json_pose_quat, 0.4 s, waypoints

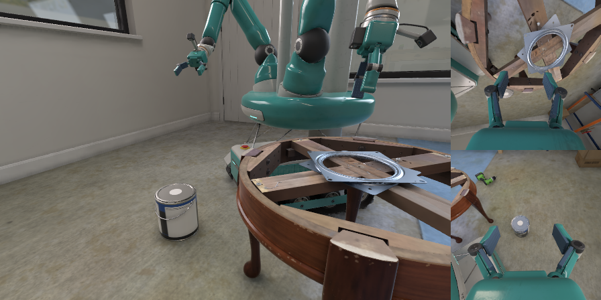R 455 -53 570, 50 70 -52, 82 -57 1, 96. L 112 493 519, 25 15 -96, 46 85 25, 66. Camera 520 935 566, -20 -93 -32, -97 22 -3
{"right": {"position": [0.455, -0.053, 0.570], "rotation": [0.223, -0.771, -0.405, -0.438], "gripper": 0.096}, "left": {"position": [0.112, 0.493, 0.519], "rotation": [0.105, 0.253, 0.956, 0.104], "gripper": 0.066}}

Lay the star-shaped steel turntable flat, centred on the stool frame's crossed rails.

{"done": true}
